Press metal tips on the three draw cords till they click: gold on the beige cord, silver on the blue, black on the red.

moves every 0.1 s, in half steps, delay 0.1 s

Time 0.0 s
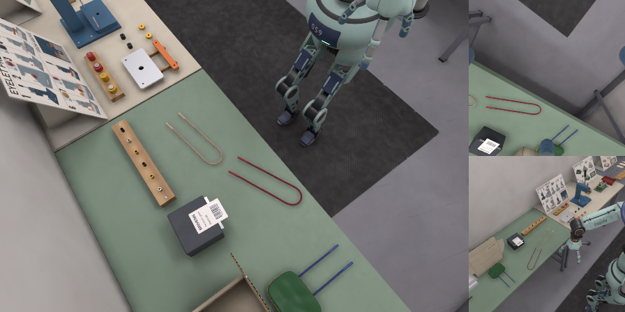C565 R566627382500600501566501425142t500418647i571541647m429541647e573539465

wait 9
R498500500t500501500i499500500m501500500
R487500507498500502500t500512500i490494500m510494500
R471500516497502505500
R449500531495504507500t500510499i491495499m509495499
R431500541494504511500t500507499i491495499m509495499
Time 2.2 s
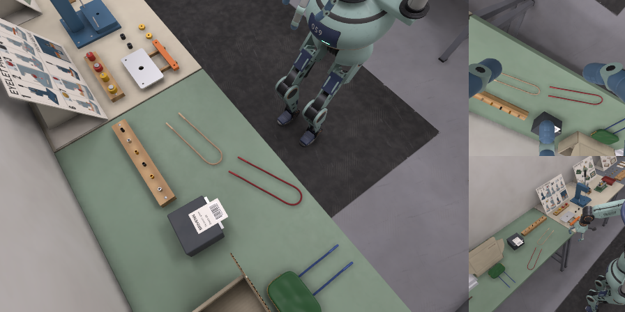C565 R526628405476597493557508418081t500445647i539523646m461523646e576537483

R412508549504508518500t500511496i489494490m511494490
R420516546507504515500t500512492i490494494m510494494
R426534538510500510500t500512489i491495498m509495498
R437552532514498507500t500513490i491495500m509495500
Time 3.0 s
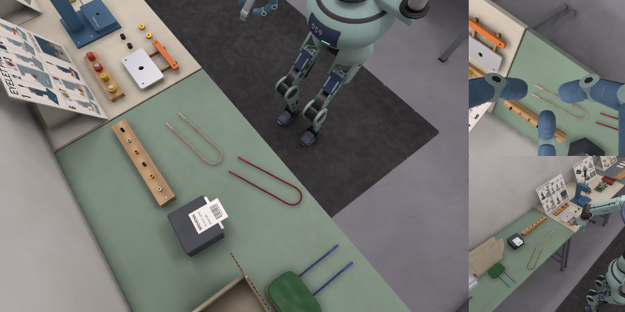C565 R495644422465593506555526421030t500473633i518510633m482510633e568539471

R461596520517488494500t500504500
R461596520515486493500t500503499i498499499m502499499
R459596521513486493500t500505497i494496496m506496496
R459594521511488494500t500502500i498499499m502499499
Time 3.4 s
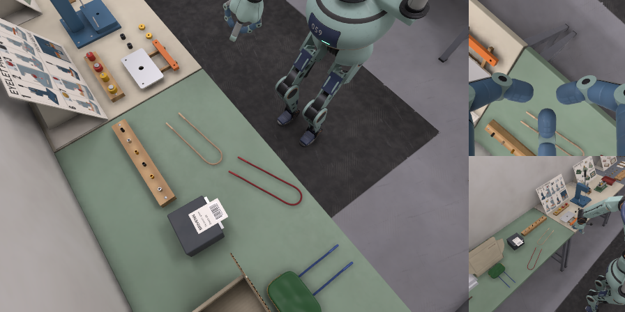C565 R486665427469594515563532430023t500478632i516509633m484509633e553546459

R463592520511488494500t500504499i496497497m504497497
R465588520509488494500t500501502i504502502m496502502
R469576517505490495500t500501501
R474560514504492497500
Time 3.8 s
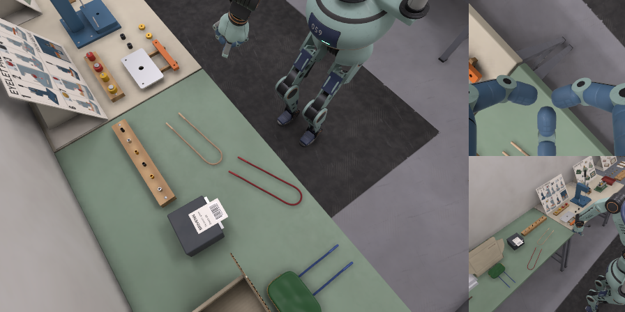C565 R478685432473594520571533439015t500482631i512507630m488507630e537557450

R484538510502494498500
R493520506
R496508503500498500500
hold
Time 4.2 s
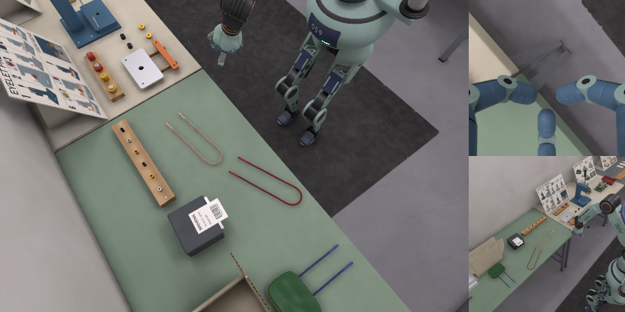C565 R474694434474595520575532442021t500482632i516509632m484509632e530563448

hold
hold
B502501500
B509505500
B520511500
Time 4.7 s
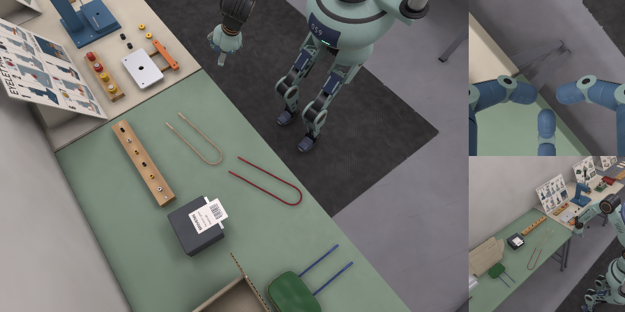C565 R474694434474595520575533443021t500482632i516509632m484509632e530563448

R499502494 B530517500
B538521500
B546525499
B551528499
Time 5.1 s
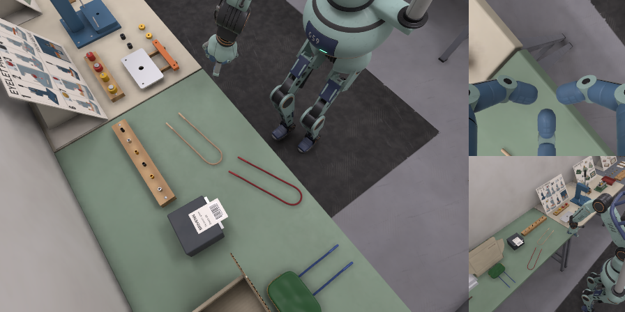C565 R470694424474595520575533443021t500482632i516509632m484509632e526563435

B554530500
B557531500
B555531500
B553530500
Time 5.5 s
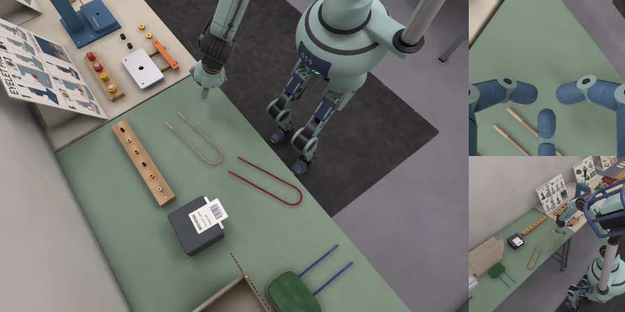C565 R460695395474595520575533443021t500482632i516509632m484509632e516563409

B549527500
B543523499
B536520499
B528516500
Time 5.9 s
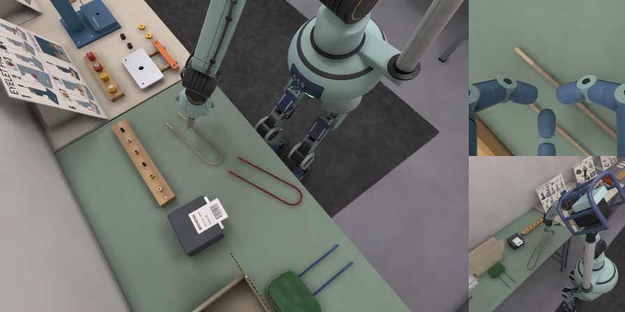C565 R452695374474594520575533443021t500482632i516509632m484509632e508563385

B518510500
B508504500
hold
hold
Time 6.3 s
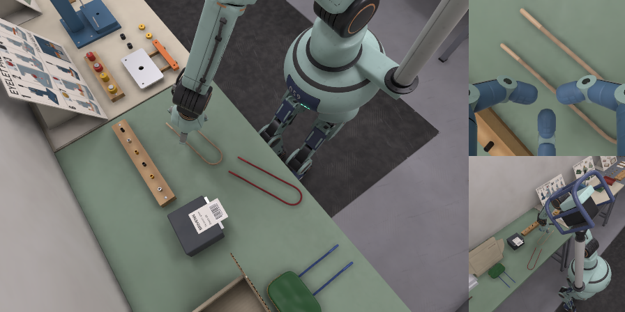C565 R448695362474594520575533443021t500482632i516509632m484509632e505563376

hold
hold
hold
hold
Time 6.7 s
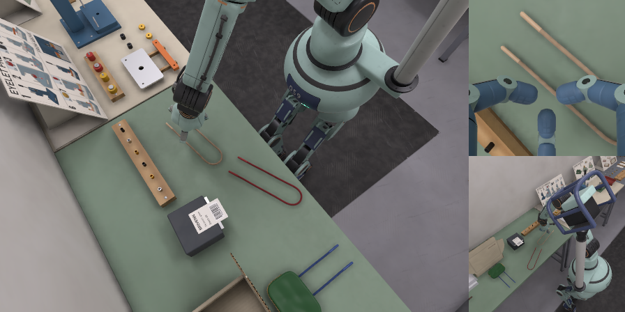C565 R448695363474595520575533443021t500482632i516509632m484509632e505563376

R483506506500498500500
R465514509
R456518513500498500500
R452518514500496500500
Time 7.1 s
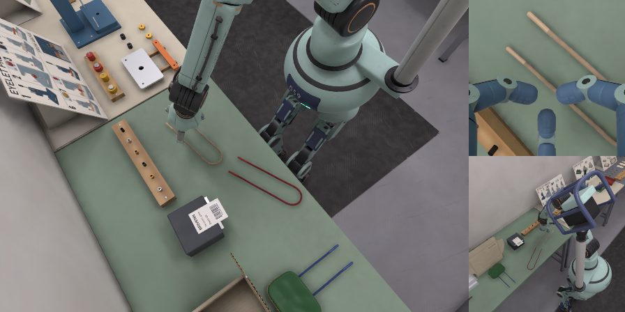C565 R445696363474595520576533443021t500482632i516509632m484509632e502565376

R462514512
R473510508500498502500
R486506503500498502500
hold
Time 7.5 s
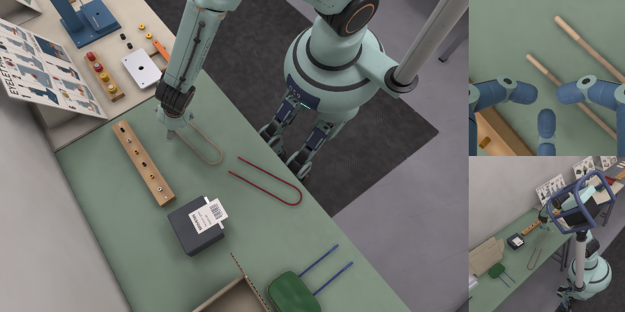C565 R436699366474595519577533445021t500482632i516509632m484509632e497569377

hold
hold
R495508505
R487524515
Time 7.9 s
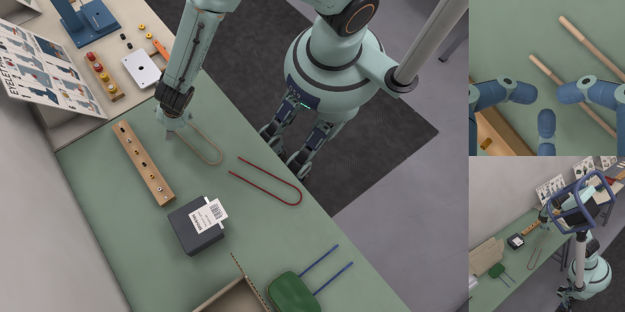C565 R435700366473594519577533445021t500482632i516509632m484509632e497569377

R483534524
R481536526
R483530518
R491520508
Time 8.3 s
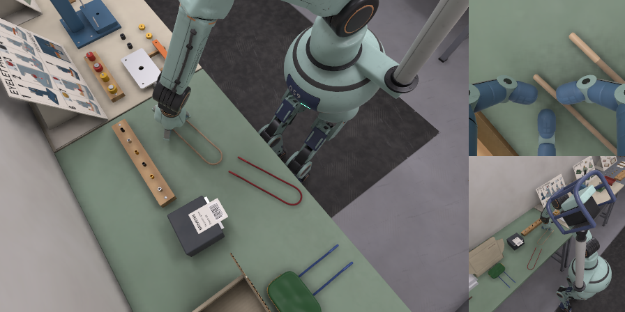C565 R432707371473594519577533445021t500482632i516509632m484509632e492574378

R500512502
R502508500
R500508500
R500510500
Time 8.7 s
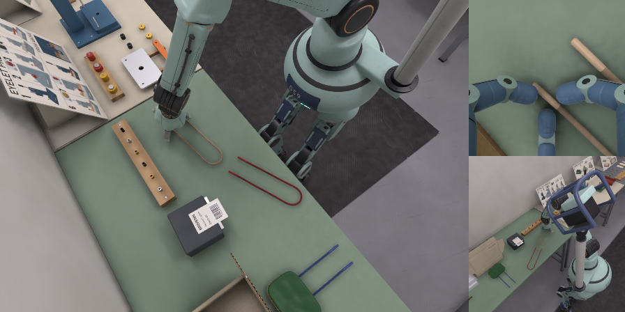C565 R431709372473594519577533445021t500482632i516509632m484509632e490576378

R500512500
R500512500
hold
R498510500500500500500i500502502m500502502
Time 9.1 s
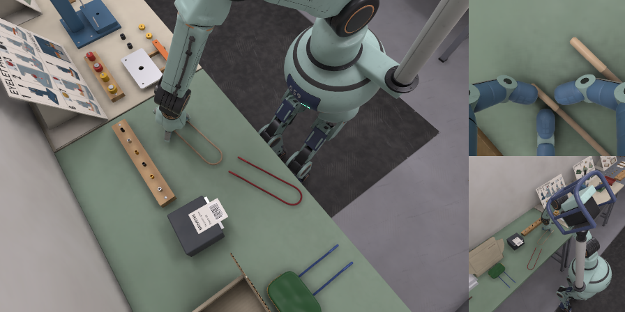C565 R431711371473594519577533445020t500482632i516507631m484508631e489577377

Ri500503503
Rm499503503
Ri500504503
Ri500505504m499503504
Ri501505504
Rm499504504
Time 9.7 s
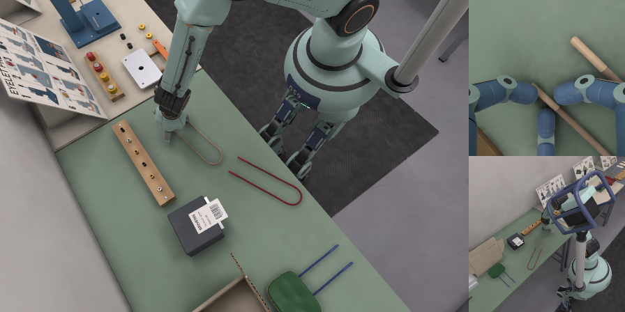C565 R431710371473594519577533445019t500482632i515507631m485508632e489577377

Ri501506504
R498512500t500505500i496500502m504499502
R498510500i496499501m504498501
Rt500505500i496499501
Rt500504500i496499500m504498500
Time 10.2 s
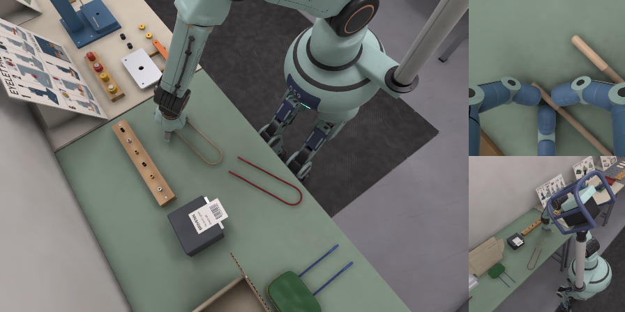C565 R431710371473594519577533445011t500485632i512506632m489506632e489577377

Ri496499501m504498501
Rt500504501i496499501m504498501
Ri500501500m500501500
Rt500499500i499500499m502500499
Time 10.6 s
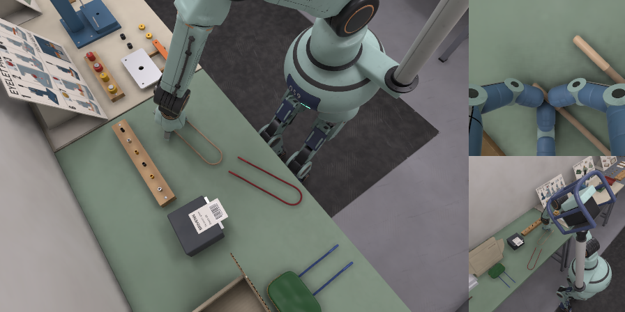C565 R431710371473594519577533445006t500488632i510505633m491504633e489577377

Rt500505497i491496494m509496493
Rt500510493i484491487m516491486
R502510502t500515490i480489482m521489481
hold
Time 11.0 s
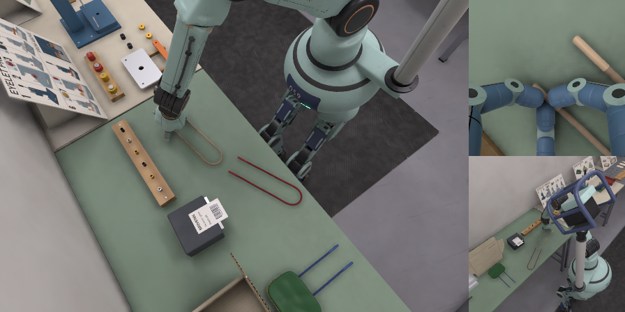C565 R431711371473594519577533445002t500491629i509503632m492502632e489577377

R500508500t500510494
hold
hold
R500496500
R500492502
